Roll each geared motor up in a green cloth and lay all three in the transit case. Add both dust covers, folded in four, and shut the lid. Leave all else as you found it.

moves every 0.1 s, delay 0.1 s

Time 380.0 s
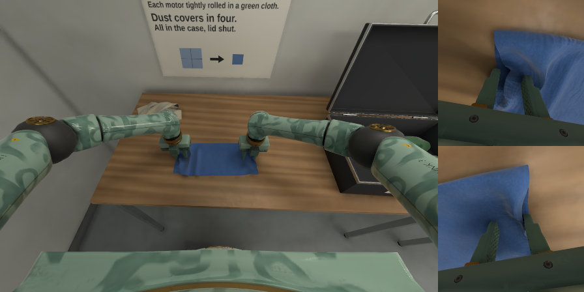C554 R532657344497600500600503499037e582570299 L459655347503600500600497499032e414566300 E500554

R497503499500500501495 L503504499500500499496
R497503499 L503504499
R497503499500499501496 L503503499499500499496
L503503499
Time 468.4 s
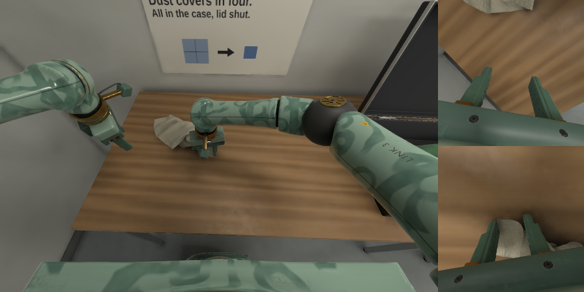C554 R490636335500600501402500479036e553558305 L430598326500598520555517418055e373544271 E500554

R499502499500500500496
R499502499
R499502500500500500495
R499502499
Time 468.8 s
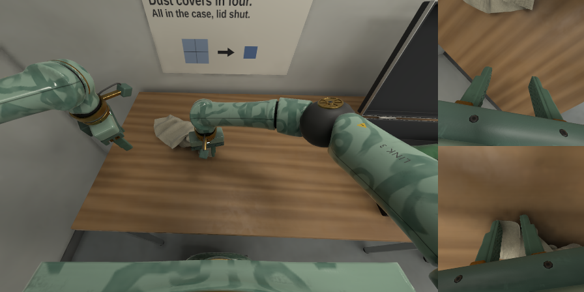C554 R490637335500600501402500479023e552559305 L430598326500598520555517418055e373544271 E500554

R499502499500499500495
R498502499
R498502499500500501495
R498502499
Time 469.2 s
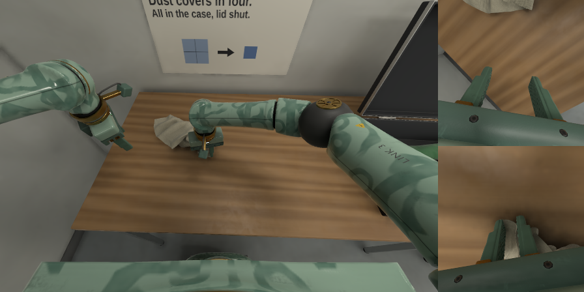C554 R489637335500600501402500479013e551559305 L430598326500598520555517418055e373544271 E500554

R498502499500500500496
hold
R498501499500500500497
R498502499
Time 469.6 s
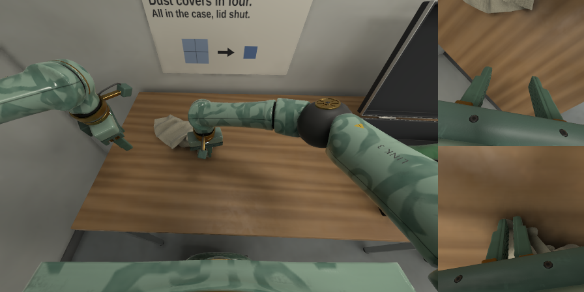C554 R489637335500600501402500479003e551559304 L430598326500598520555517418055e373544271 E500554

R498502499500500501497
hold
R499501499
hold
R499502499
hold
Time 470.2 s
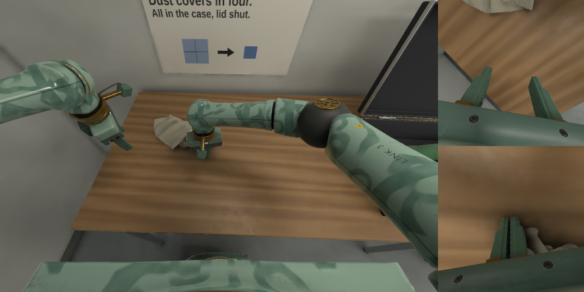C554 R488637335499600501402500479002e550559304 L430598326500598520555517418055e373544271 E500554

hold
R499488500
R498475501499500500500
R498469502
R498468501
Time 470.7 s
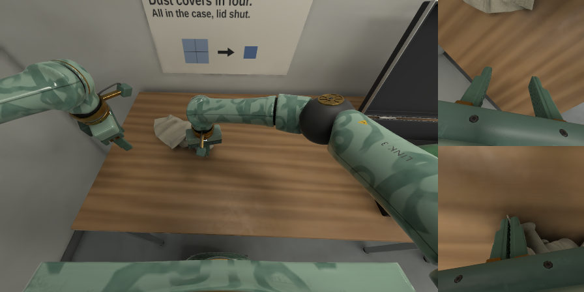C554 R488632335499600501402499479002e551556305 L430598326500598520555517418055e373544271 E500554

R498468501499500499500
R498470501
R498482501
R499493500
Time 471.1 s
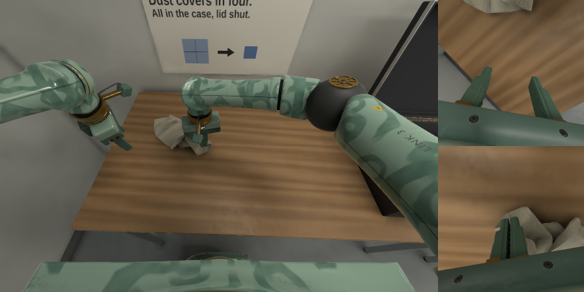C554 R487619336500600500402500479002e551548307 L430598326500598520555517418055e373544271 E500554

hold
hold
hold
hold
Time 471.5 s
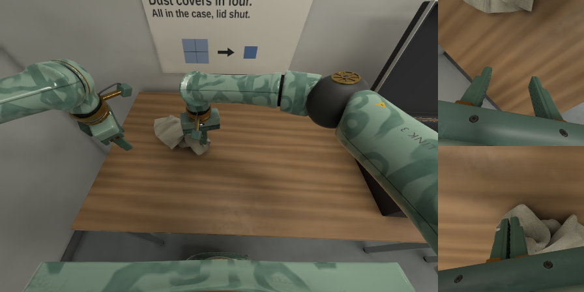C554 R486617336500600499402500479002e551547307 L430598326500598520555517418055e373544271 E500554

hold
hold
R500497500
R498485501500500502500
R497471503500500504500
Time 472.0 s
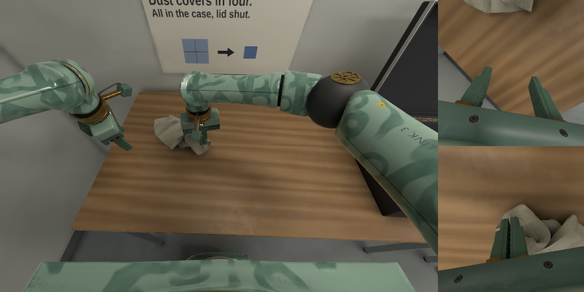C554 R486617336500600499402500479002e551547307 L430598326500598520555517418055e373544271 E500554

R496464504500500505500
R496464503500500506500
R496464503500499506500
R496464503500499505500
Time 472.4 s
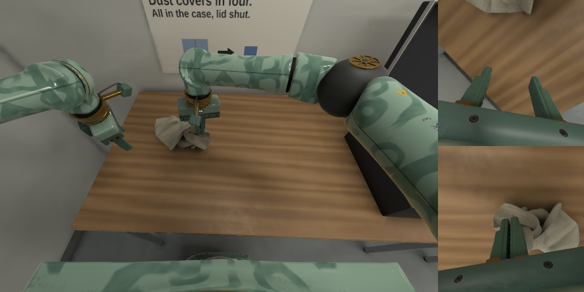C554 R485603337493600500402493479002e554541308 L430598326500598520555517418055e373544271 E500554

R496465503500500505500
R496464502500500505500
R501464500500500505500
R507465499500500505500
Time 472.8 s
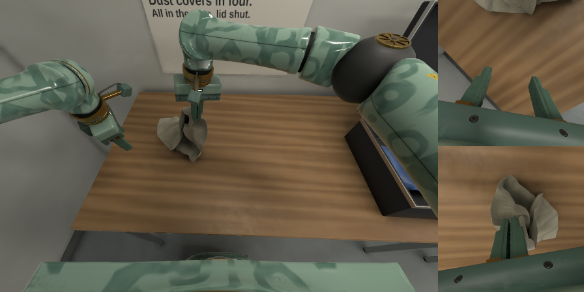C554 R483588339486599500403486479002e557533308 L430598326500598520555517418055e373544271 E500554

R510466498499500506500
R510464497499500506500
R509465496500500505500
R509465497500500505500
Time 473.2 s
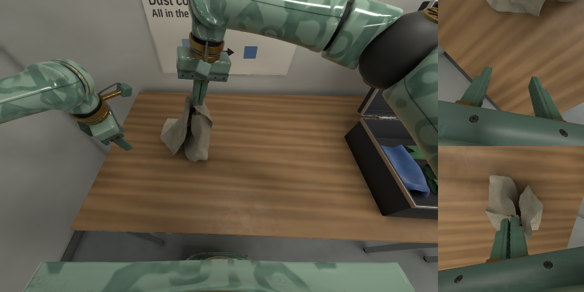C554 R486573338478597500405478479002e564527307 L430598326500598520555517418055e373544271 E500554

R510465497499500505500
R510465497499500506500
R509464497500500506500
R509465497500500505500
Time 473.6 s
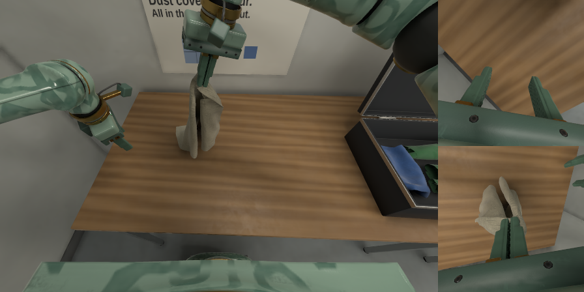C554 R490558337470595500407471479002e571520306 L430598326500598520555517418055e373544271 E500554

R509468497500500504500
R509470497500500504500
R509470497500500504500
R509470496499500503500
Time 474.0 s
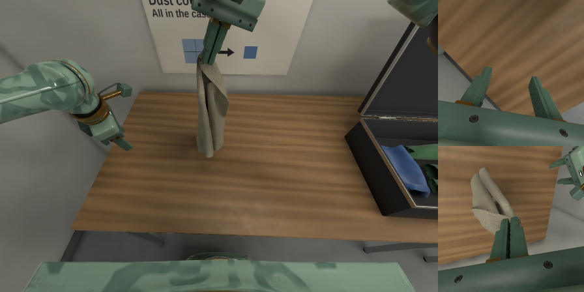C554 R494544336464593500409465479002e575514303 L430598326500598520555517418055e373544271 E500554

R509471496499500503500
R509471496500500504500
R509471497500500504500
R508473497500500503500
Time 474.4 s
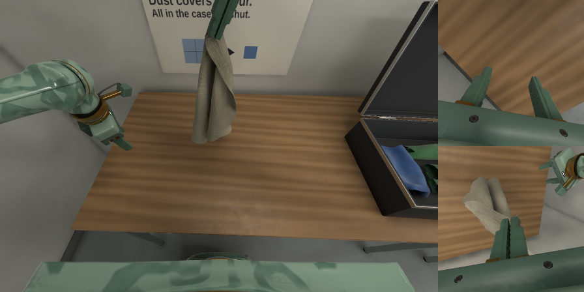C554 R498532335459591500411460479002e579509301 L430598326500598520555517418055e373544271 E500554

R505482498
hold
hold
hold
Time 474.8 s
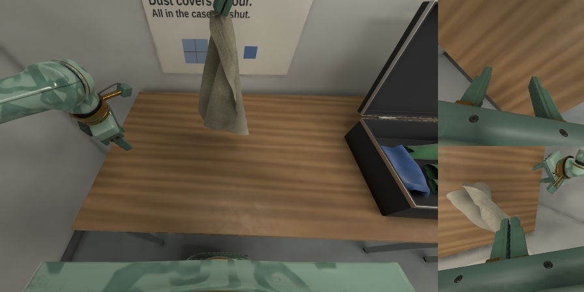C554 R500524334457590500412458479002e580505299 L430598326500598520555517418055e373544271 E500554

hold
hold
hold
hold
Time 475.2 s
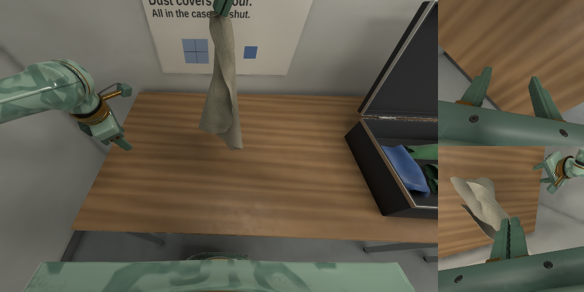C554 R500524334457590500412458479002e579505299 L430598326500598520555517418055e373544271 E500554

hold
hold
hold
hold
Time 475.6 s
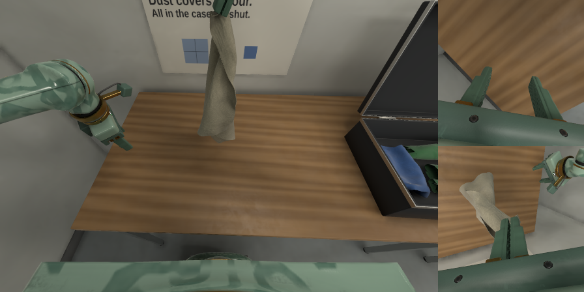C554 R500524334457590500412458479002e579505299 L430598326500598520555517418055e373544271 E500554

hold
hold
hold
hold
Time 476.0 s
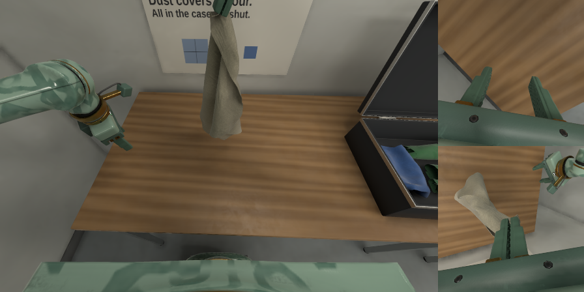C554 R500524334457590500412458479002e579505299 L430598326500598520555517418055e373544271 E500554

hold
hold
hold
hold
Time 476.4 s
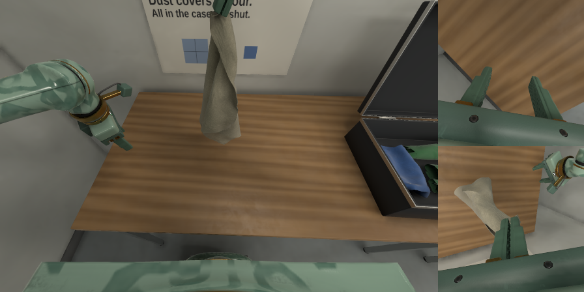C554 R500524334457590500412458479002e579505299 L430598326500598520555517418055e373544271 E500554

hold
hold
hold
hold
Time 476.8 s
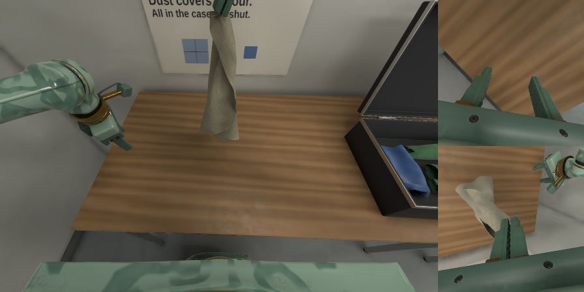C554 R500524334457590500412458479002e579505299 L430598326500598520555517418055e373544271 E500554

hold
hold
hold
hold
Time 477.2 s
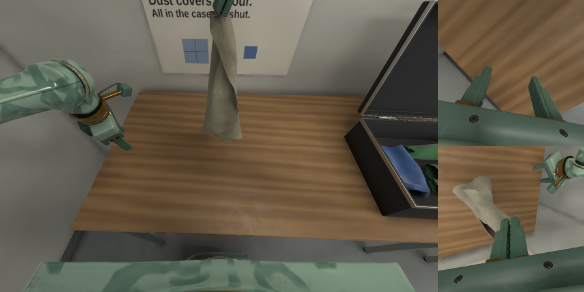C554 R500524334457590500412458479002e579505299 L430598326500598520555517418055e373544271 E500554

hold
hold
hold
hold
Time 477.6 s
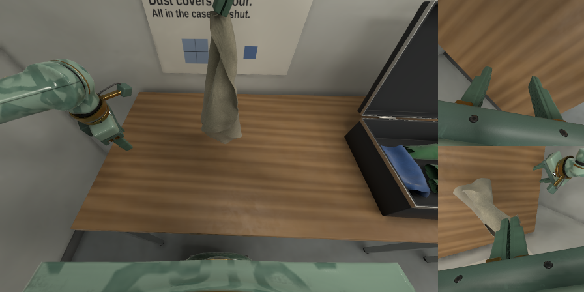C554 R500524334457590500412458479002e579505299 L430598326500598520555517418055e373544271 E500554

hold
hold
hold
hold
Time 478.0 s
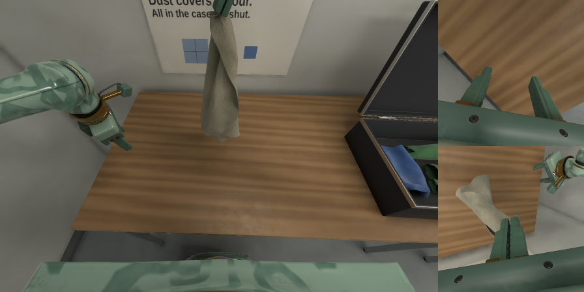C554 R500524334457590500412458479002e579505299 L430598326500598520555517418055e373544271 E500554

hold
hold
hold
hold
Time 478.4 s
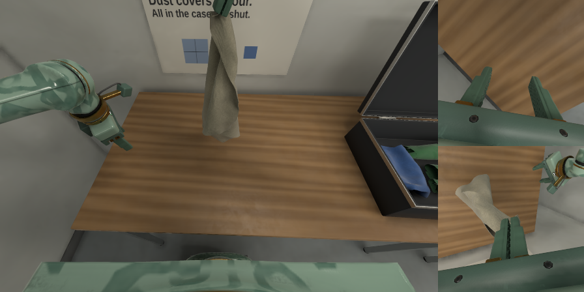C554 R500524334457590500412458479002e579505299 L430598326500598520555517418055e373544271 E500554

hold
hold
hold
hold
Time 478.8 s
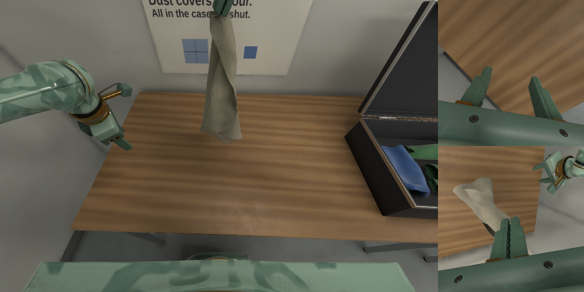C554 R500524334457590500412458479002e579505299 L430598326500598520555517418055e373544271 E500554

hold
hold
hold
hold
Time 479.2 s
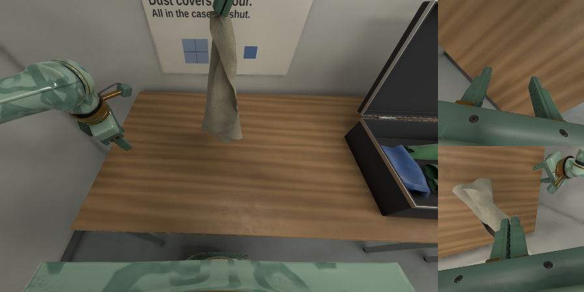C554 R500524334457590500412458479002e579505299 L430598326500598520555517418055e373544271 E500554

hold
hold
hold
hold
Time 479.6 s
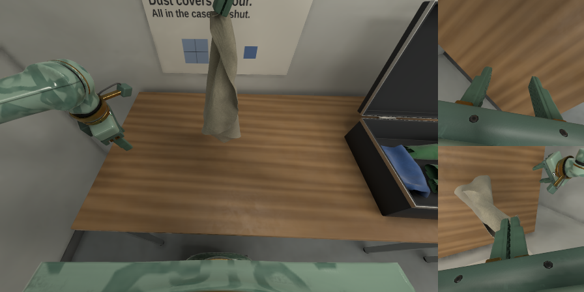C554 R500524334457590500412458479002e579505299 L430598326500598520555517418055e373544271 E500554

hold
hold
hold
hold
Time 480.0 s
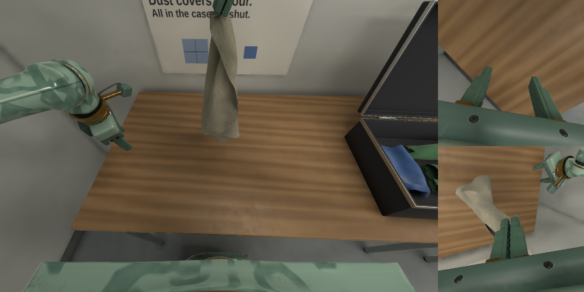C554 R500524334457590500412458479002e579505299 L430598326500598520555517418055e373544271 E500554

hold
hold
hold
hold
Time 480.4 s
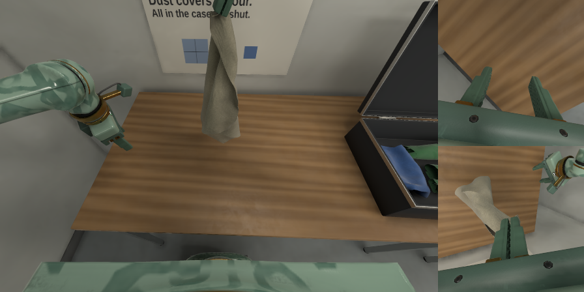C554 R500524334457590500412458479002e579505299 L430598326500598520555517418055e373544271 E500554

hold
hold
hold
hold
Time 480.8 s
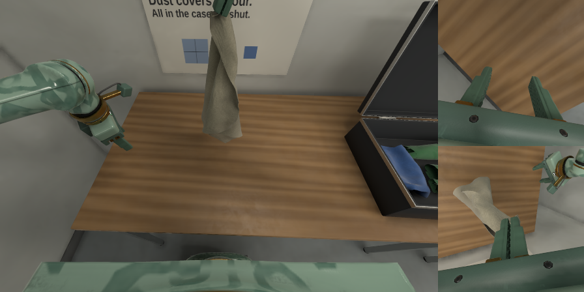C554 R500524334457590500412458479002e579505299 L430598326500598520555517418055e373544271 E500554

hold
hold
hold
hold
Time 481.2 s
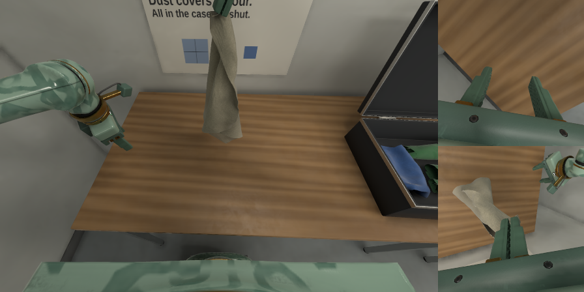C554 R500524334457590500412458479002e579505299 L430598326500598520555517418055e373544271 E500554

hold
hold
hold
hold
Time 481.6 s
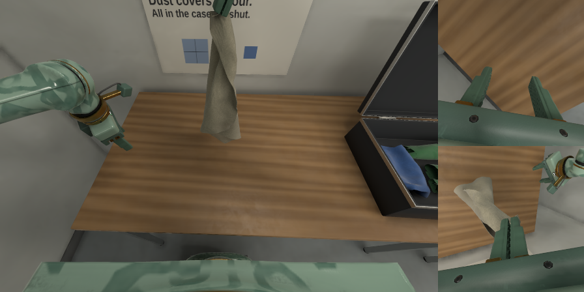C554 R500524334457590500412458479002e579505299 L430598326500598520555517418055e373544271 E500554

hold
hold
L501500500500501499500
L506499503501504494500
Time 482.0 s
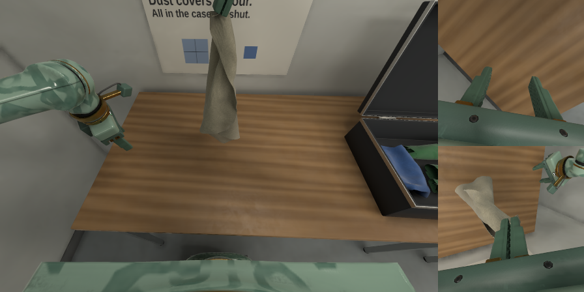C554 R500524334457590500412458479002e579505299 L430598326500598520555517418055e373544271 E500554

L511499506502507489497
L513498507502509486500
L514498508502509485500
L514498508502509485500
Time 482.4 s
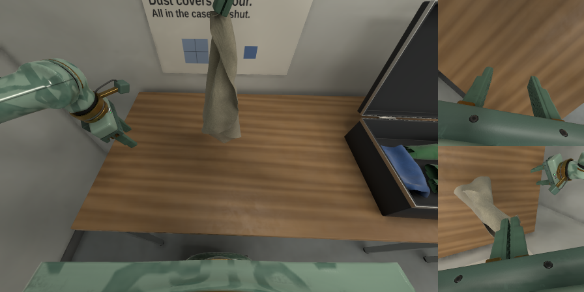C554 R500524334457590500412458479002e580506299 L435597329517596520548510413052e372545269 E500554

L513498508503509485500
L513497507503509485500
L513497507503509486497
L514497507502509486500
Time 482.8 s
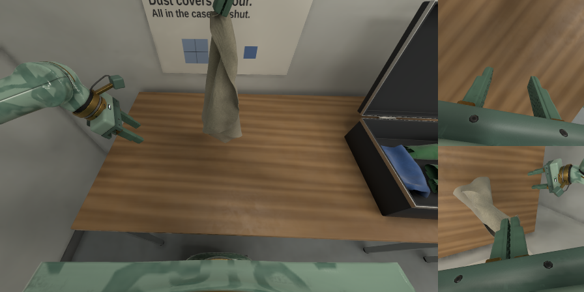C554 R500524334457590500412458479002e580506299 L440596332540589519537503407052e371548267 E500554

L514497507502509485500
L513497507502508485500
L512497507503508485500
L512497506503509485500
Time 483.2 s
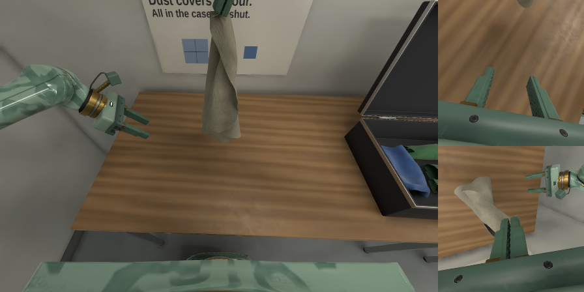C554 R500524334457590500412458479002e580506299 L446595335561578515525499403049e372551267 E500554

L513496506503509486496
L513496506502509486500
L513497506502509486500
L512497506502509485500
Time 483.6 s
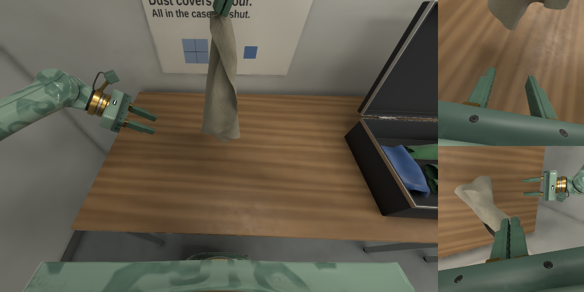C554 R500524334457590500412458479002e580505299 L452594338578563507511499401045e375556269 E500554

L511496505502508486500
L507497503502505492500
L502499501501501497500
L500499499
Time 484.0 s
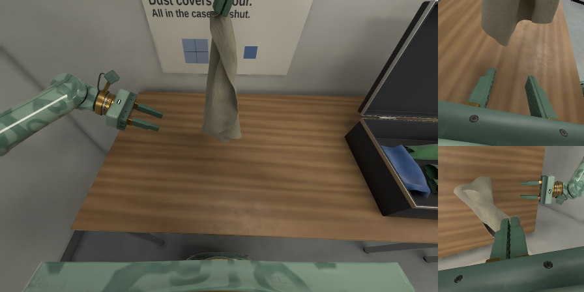C554 R500524334457590500412458479002e580505299 L455593340587550501501501400045e379562273 E500554

hold
hold
R501499500503493500500
R501499500506486500500
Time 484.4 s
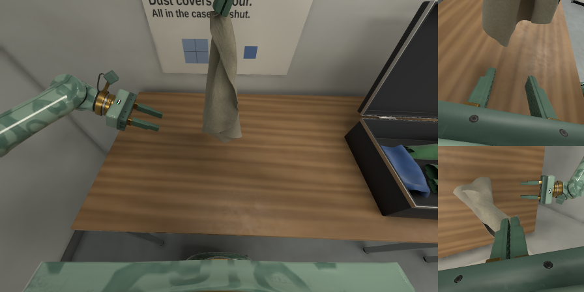C554 R500524334457590500412458478002e579505299 L455593340587549501501500400045e379562272 E500554

R501500499508483500500
R501500499508483499500
R502499500508483499500
R501499500508483499500
